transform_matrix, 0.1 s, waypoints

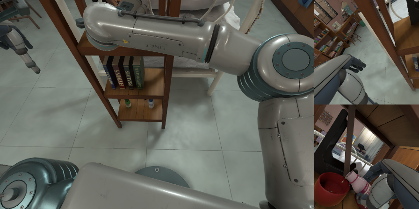R 583 216 886, 58 6 -81, 82 -11 57, 31, tips 17 22 122, 24 69 122, 10 67 127, -8 28 65, -17 31 57. L 352 450 880, 0 0 -100, -65 -76 0, 93, tips 15 10 122, 21 -103 119, 4 -105 123, -13 -106 119, -28 -102 98. Camera 116 16 1162, 50 12 -86, 24 -97 0
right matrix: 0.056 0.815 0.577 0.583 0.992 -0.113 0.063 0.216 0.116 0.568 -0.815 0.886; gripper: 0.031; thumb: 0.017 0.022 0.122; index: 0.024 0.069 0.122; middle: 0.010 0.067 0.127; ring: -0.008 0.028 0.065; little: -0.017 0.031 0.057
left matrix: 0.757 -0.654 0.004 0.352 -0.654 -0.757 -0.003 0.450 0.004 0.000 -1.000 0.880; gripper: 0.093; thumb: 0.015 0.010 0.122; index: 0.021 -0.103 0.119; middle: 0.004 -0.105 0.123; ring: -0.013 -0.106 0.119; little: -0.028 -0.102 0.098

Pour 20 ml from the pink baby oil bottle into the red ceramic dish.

right matrix: 0.055 0.814 0.578 0.583 0.988 -0.129 0.088 0.216 0.146 0.566 -0.811 0.888; gripper: 0.016; thumb: 0.017 0.047 0.115; index: 0.023 0.067 0.122; middle: 0.006 0.043 0.117; ring: -0.008 0.028 0.063; little: -0.016 0.031 0.057
left matrix: 0.751 -0.661 0.004 0.351 -0.661 -0.751 -0.003 0.450 0.005 0.000 -1.000 0.881
